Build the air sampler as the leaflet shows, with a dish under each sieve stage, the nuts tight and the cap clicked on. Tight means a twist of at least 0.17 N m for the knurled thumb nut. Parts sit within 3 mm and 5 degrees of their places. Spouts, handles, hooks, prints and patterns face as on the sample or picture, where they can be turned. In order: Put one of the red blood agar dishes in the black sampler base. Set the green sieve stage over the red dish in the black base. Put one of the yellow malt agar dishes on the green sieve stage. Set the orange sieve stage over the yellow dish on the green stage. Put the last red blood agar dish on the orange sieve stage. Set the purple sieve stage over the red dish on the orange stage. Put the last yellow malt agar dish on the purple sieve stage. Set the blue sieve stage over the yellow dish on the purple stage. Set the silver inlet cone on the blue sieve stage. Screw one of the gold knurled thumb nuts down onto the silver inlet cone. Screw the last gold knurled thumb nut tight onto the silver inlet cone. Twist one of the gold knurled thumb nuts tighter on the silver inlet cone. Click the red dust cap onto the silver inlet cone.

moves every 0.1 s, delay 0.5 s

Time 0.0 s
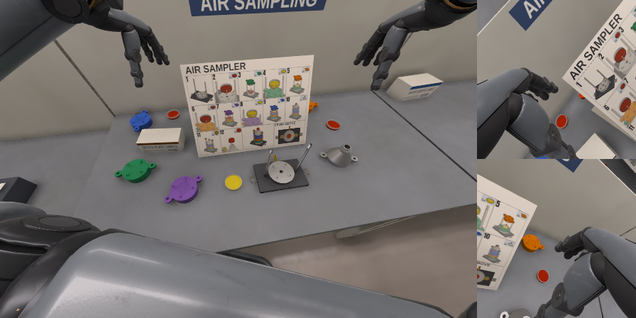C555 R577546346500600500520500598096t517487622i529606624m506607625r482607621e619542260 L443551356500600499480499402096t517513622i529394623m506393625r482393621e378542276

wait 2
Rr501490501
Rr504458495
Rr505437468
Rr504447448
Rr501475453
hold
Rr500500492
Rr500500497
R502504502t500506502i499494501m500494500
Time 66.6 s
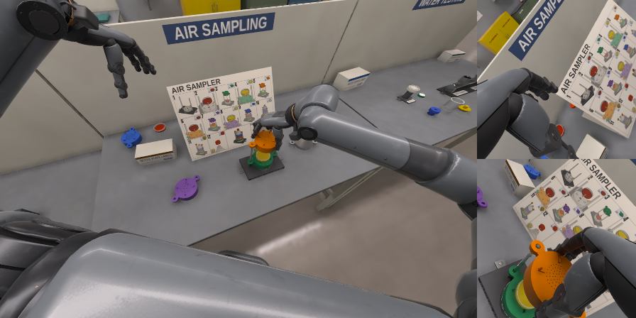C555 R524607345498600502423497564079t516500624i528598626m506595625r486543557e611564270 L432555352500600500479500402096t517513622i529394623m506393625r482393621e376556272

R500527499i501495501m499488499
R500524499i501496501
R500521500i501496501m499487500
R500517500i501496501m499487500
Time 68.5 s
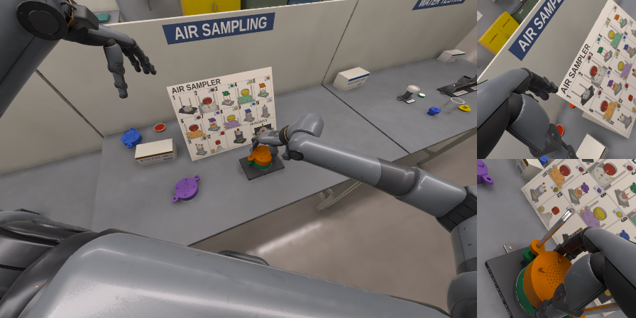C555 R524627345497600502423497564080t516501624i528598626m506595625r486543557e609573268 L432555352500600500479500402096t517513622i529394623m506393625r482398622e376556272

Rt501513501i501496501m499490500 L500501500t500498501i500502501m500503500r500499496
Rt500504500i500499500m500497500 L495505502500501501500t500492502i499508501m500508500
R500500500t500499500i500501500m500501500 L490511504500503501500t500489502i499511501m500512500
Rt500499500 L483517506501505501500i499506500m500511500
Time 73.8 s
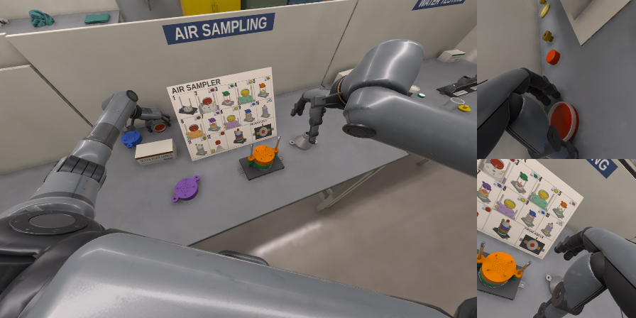C555 R546579335500600500486500599096t517490623i529604624m506604624r487540566e621549256 L397644403485597521419500442076t517499624i528407625m506407625r487460567e402585296

hold
L500499499
hold
L499499500
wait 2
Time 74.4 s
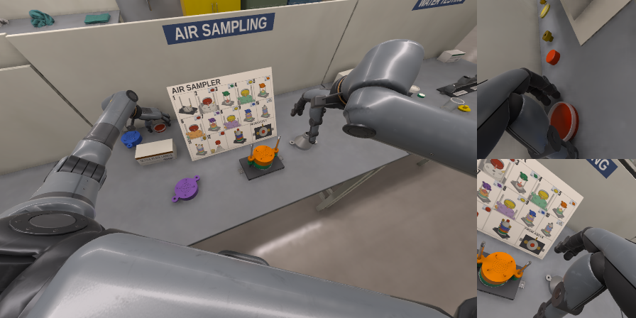C555 R546579335500600500486500599096t517490623i529604624m506604624r487540566e621549256 L397644403485597521419500442076t517499624i528407625m506407625r487460567e402585296

hold
R506500499500501500500 Lt500497500i500504500m500505500
R514500497500502500500 L500498500
R522500495500503500500 L501493500t500497500i500504500m500505500
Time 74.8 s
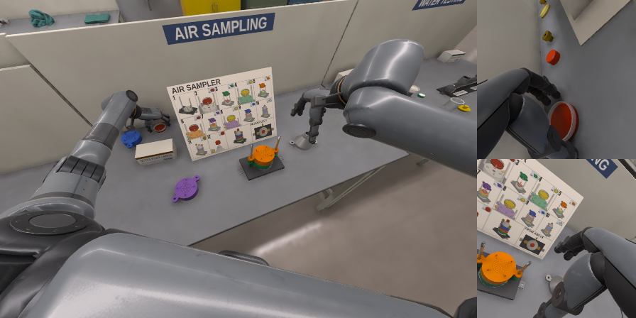C555 R546579335500600500486500599096t517490623i529604624m506604624r487540566e621549256 L397644403485597521419500442076t517499624i528407625m506407625r487460567e402585296

R529500493500504500500 L501486499t500497500i500504500m500505500
R535500492500505500500 L500477499t500497500i500504500m500505500
R540499491500506500500 L500469499t500497500i500504500m500505500
R539499492500506500500 L500461500t500497500i500504500m500505500
R535500493500505500500 L500456499t500497500i500505500m500505500
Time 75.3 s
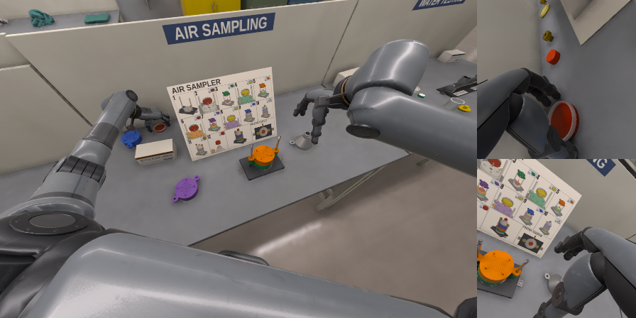C555 R549579335500600500487500599096t517490623i529604624m506604624r487540566e622548253 L397644403485597521419500442071t517497624i528410625m506410625r487460567e402584296

R530500494500504500500 L501454498500499500500t500497500m500505500
R525500495500504499500 L503455496t500497500i500505500m500505500
R518499496500503499500 L507461490500497500500t500496500i500505500m500505500
R513500497500502500500 L510470483500495500500i500505500m500505500
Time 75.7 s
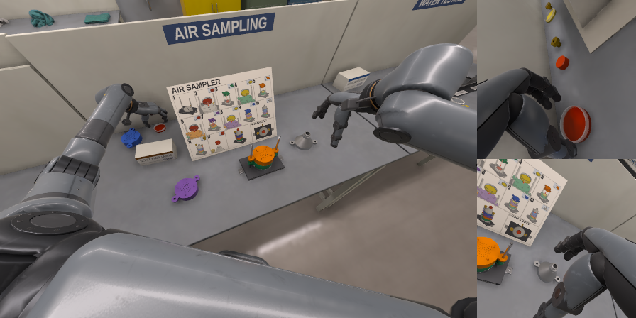C555 R564579332500600501494499600096t517490623i529604624m506604624r487540566e625542238 L397634403485597521419500442063t517494624i527414625m506416625r487460567e399582295

L511483479500495499500t500496500i500505500m500505500
L512491480500496499500t499496500i500505500m500505500
L510497484499496500500t499496500i499505500m500505500
L507499489499497500500t500495500i499506500m500505500
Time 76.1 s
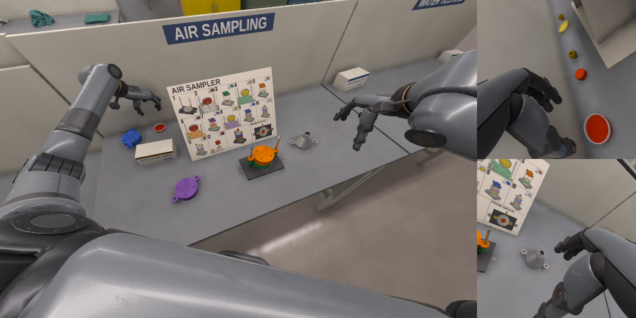C555 R577579329500600501501499600096t517490623i529604624m506604624r487540566e625533226 L397615402484596521419500441054t517491624i527419625m506422625r487460567e394577293

L504500495t500495500i499506500m500505500
Lt500495500i499506500m500505500
Lt500494500i499506500m500505500
Lt500494500i499506500m500505500
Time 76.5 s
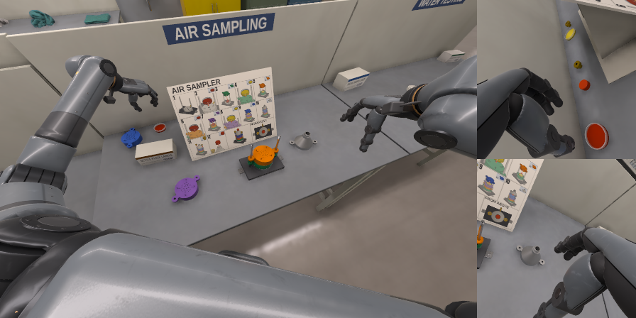C555 R580579328500600501503499600096t517490623i529604624m506604624r487540566e624530223 L402605394483596520424500435043t517487624i526426625m506428625r487460567e388577285

Lt500494500i499506500m500505500
Lt500494500i499506500m500505500 B496500500
Lt500494500i499506500m500505500 B485500500
R500499498 Lt500494500i499506500m500505500 B470500500
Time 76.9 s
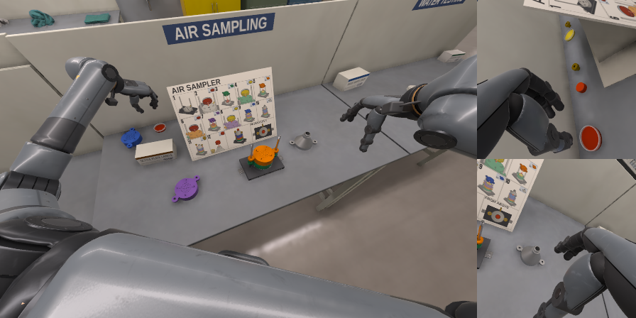C555 R580579328500600501503499600096t517490623i529604624m506604624r487540566e624530223 L404605391482597519426500433031t517481624i525433625m506434625r487460567e387578282

Lt500493500i499507500m500506500 B459500500
Lt500494500m500506500 B457500501
Lt500493499i500504499 B466500501
Lt500493499 B482500501
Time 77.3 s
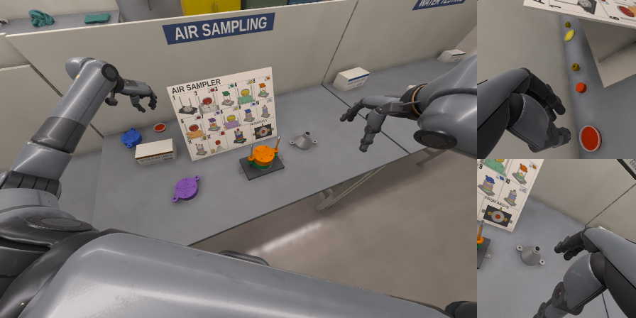C555 R580579328500600501503499600096t517490623i529604624m506604624r487540566e624530223 L404605391482597519426500433018t517474624i525440625m506440625r487460567e387578281

Lt500494500
hold
Lt500498500
L499498497t501496498i500503499m500502499r500500499
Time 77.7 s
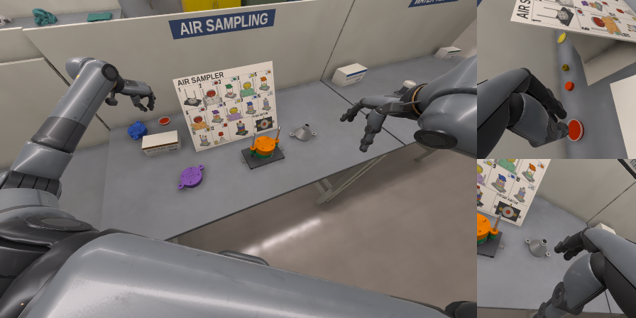C554 R580579328500600501503499600096t517490623i529604624m506604624r487540566e624530224 L404605391483597519426500433004t517467624i524447626m506447625r487460567e387578283

Lt501493497i500504498m500503498r500500497
R500498497 Lt501490497i500506498m500504498
Lt500497499i500502499m500501499r500500497
Lr500500497
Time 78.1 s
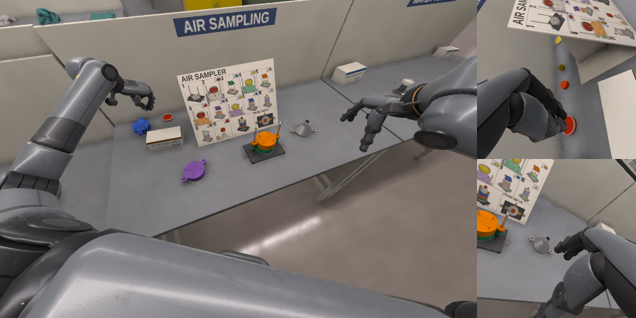C555 R580579328500600501503499600096t517490623i529604624m506604624r487540566e624530222 L404605391482597519426500433000t517461624i524448625m506449625r487460567e387578281

hold
Lr500499498
L505498495500499500500
L512498492500496500500
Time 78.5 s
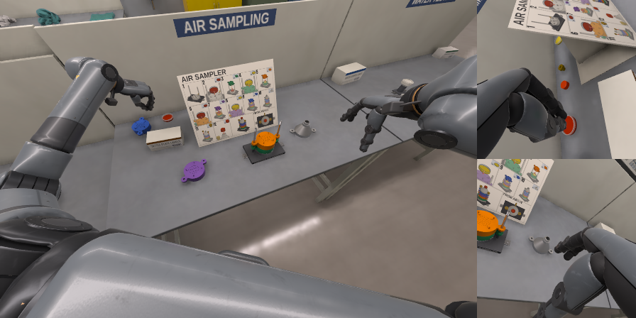C554 R580579329500600501503499600096t517490623i529604624m506604624r487540566e624530224 L404605391483597519426500433000t517459623i524448624m506450624r487460564e387578283

L522498488500493500500
L531497483500491500500
L539496478500489500500
L545495474500487500500
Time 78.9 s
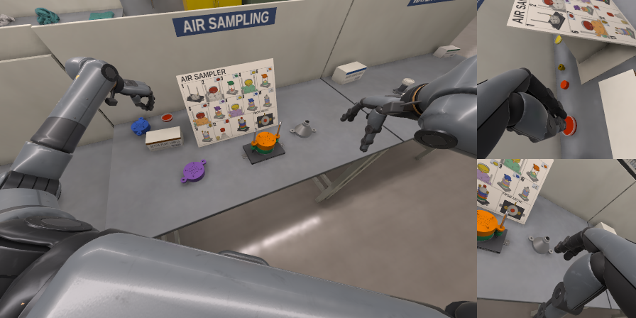C555 R580579328500600501503499600096t517490623i529604624m506604624r487540566e624530223 L404605391483597519426500433000t517460623i524448624m506450624r487460562e387578282

L548495472500486500500
L548495472500486500500
L548495473499486499500
L548495473499486499500
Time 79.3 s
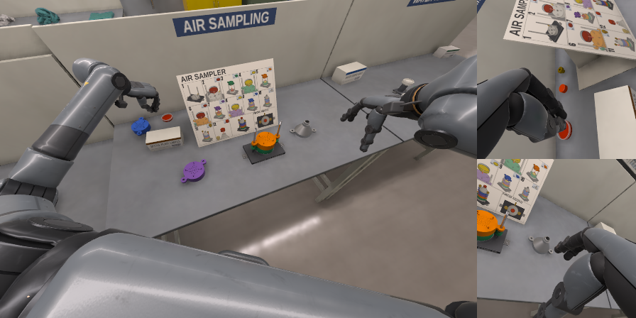C555 R580579328500600501503499600096t517490623i529604624m506604624r487540566e624530223 L413604385481597517432500427000t517460623i524448624m506450624r487459561e386580278

L548495474500486500500
L549495475500486500500
L551495480499485500500
L553495487499485500500
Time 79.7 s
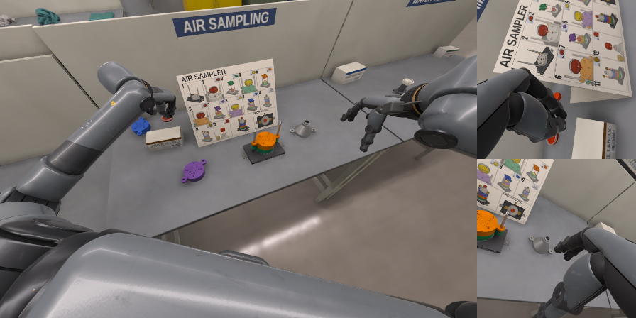C555 R580579328500600501503499600096t517490623i529604624m506604624r487540566e624530223 L433602374477596514448500414000t517460623i524448624m506450624r487459561e386583275

L555495496500485499500
L555494503500486499500
L555494507499486500500
L556494508499486500500e547474542
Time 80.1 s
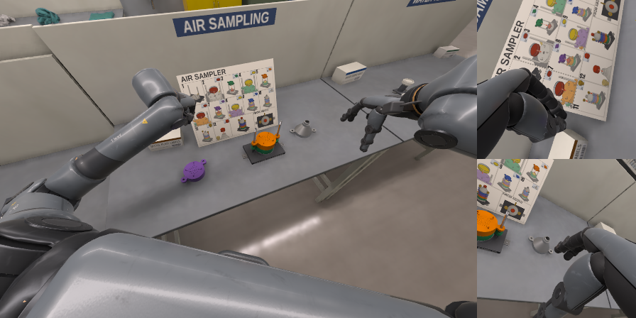C555 R580579328500600501503499600096t517490623i529604624m506604624r487540566e624530223 L454599362475596509468500405000t517460623i524448624m506450624r487459561e392587283

L556494508500487500500e534446544
L553494509500486499500e534438539
L552494509500485499500e544445529
L553494509500486499500e553456519
